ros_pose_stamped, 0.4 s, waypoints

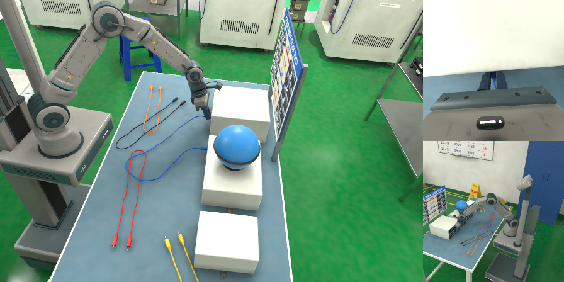R 584 290 54, 32 4 -95, 9 -100 -1, 11. Base. Camera 715 -713 904, -7 71 -71, 98 18 7
pose: {position: {x: 0.5838, y: 0.2901, z: 0.0537}, orientation: {x: -0.985, y: -0.046, z: -0.165, w: 0.011}}
gripper: {position: 0.0112}
base: {forward: 0.0000, left: 0.0000, turn_left: 0.000}

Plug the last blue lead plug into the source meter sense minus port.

pose: {position: {x: 0.5824, y: 0.2889, z: 0.0545}, orientation: {x: -0.986, y: -0.047, z: -0.161, w: 0.008}}
gripper: {position: 0.0322}
base: {forward: -0.0002, left: 0.0000, turn_left: 0.001}
